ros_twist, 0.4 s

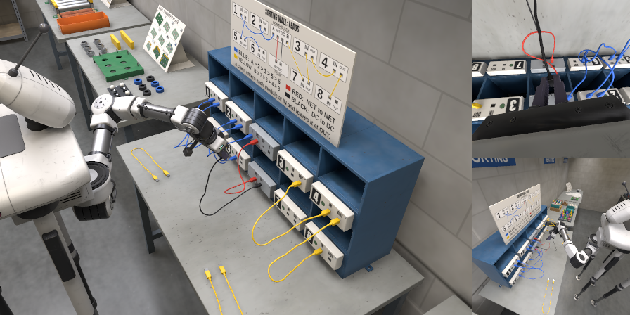R 704 36 284, 49 11 -87, -23 97 -1, 12. Base. Camera 176 -976 1173, 39 68 -62, 87 -50 0

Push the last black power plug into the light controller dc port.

twist: {linear: {x: 0.195, y: -0.011, z: -0.016}, angular: {x: 0.00, y: -0.02, z: -0.43}}
gripper: {position: 0.000}
cmd_vel: {linear: {x: 0.000, y: 0.000}, angular: {z: 0.000}}
